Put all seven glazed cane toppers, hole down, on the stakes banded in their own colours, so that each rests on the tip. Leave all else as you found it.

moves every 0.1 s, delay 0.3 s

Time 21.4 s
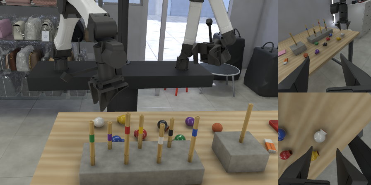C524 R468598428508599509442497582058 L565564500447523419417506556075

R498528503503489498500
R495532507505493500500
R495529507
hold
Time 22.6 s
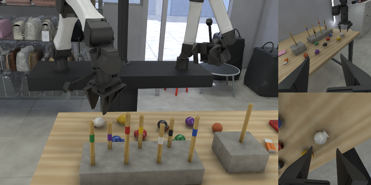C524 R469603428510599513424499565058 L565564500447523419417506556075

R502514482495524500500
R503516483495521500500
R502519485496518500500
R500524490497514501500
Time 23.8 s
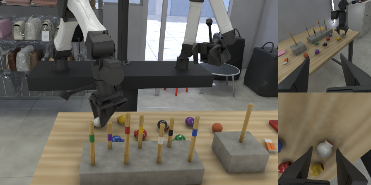C524 R469612424512599505448502586058 L565564500447523419417506556075

R496511500501502502460
R495511502501501502466
hold
hold
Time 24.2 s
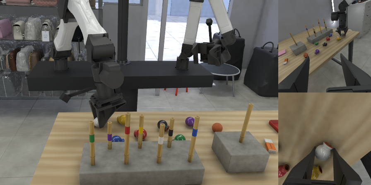C524 R469614425512599506449501586034 L565564500447523419417506556075

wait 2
R498488501501502500500
R503467499499503497500
R511449490496506491500
R521433479491510485500
R530420466485513479500
R535415458480516474500
R534422457480518473500
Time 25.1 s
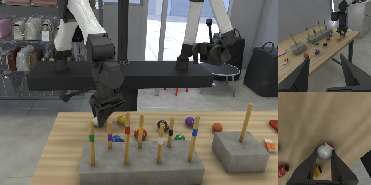C524 R469613425511599507450499586033 L565564500447523419417506556075

R533433458481519472500
R532443458483520472500
R532448458483521471500
R531446456482521470500
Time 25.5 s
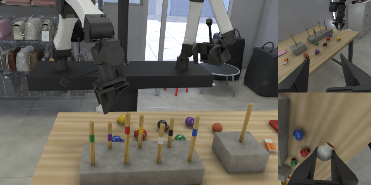C524 R476596418526596494459516590033 L565564500447523419417506556075

R531441454480521470500
R531439454479521470500
R530442456479521471500
R529450457481521471500
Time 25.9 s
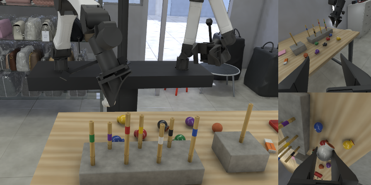C524 R482588410542588479479532592033 L565564500447523419417506556075

R529458457482520472500
R527466456483521473500
R526470455483521473500
R526466455482520473500
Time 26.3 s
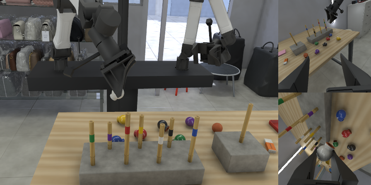C524 R490576401555573460502547588033 L565564500447523419417506556075

R528464456482520473500
R528468457483519473500
R528471459484520474500
R527474459484519474500
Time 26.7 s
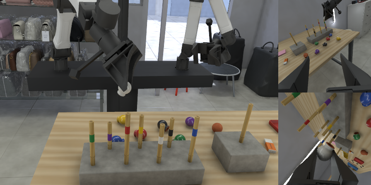C524 R496568391561555443527554580033 L565564500447523419417506556075

R526472459483519474500
R525470461483518475500
R523471464484517476500
R522475467486515479500
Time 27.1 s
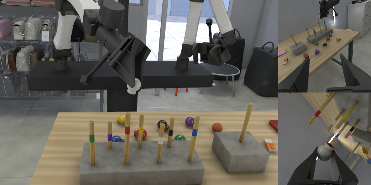C524 R502563383560537429548554569033 L565564500447523419417506556075

R521481470487514481500
R521490472489511484500
R520499475
R518507478
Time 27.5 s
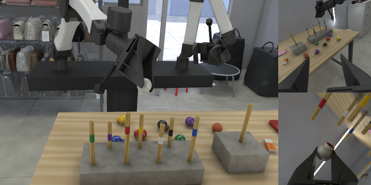C524 R508559374555519419565551556033 L565564500447523419417506556075

R514509483495504493500
R510506488
hold
hold
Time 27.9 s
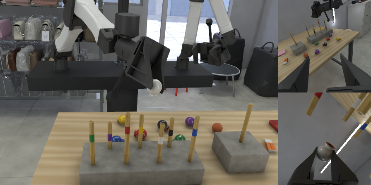C524 R514559368550509414574547548033 L565564500447523419417506556075

hold
hold
hold
R502510496499502499500
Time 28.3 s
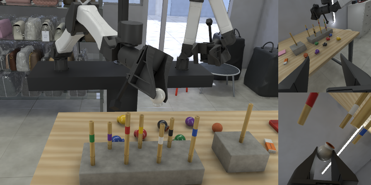C524 R515562366549508413576546547033 L565564500447523419417506556075

R499526495501503501500
R498530494
R498529495
R499521495501502501500
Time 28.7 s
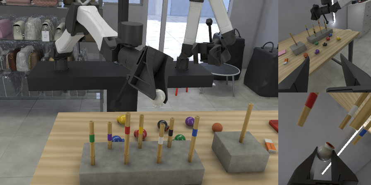C524 R515562366549507413576546546033 L565564500447523419417506556075

hold
R500501497
hold
hold
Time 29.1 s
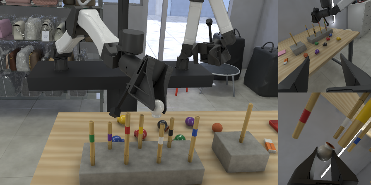C524 R515569365548511413575546547033 L565564500447523419417506556075

R502493498498500499500
R504490499498499498500
R504499500499498499500
R504510500501498500500
R504516500502499501500
R504520499
R503524500503499502500
R503528499
R504528498501498500500
R505525497499498499500
R506523496
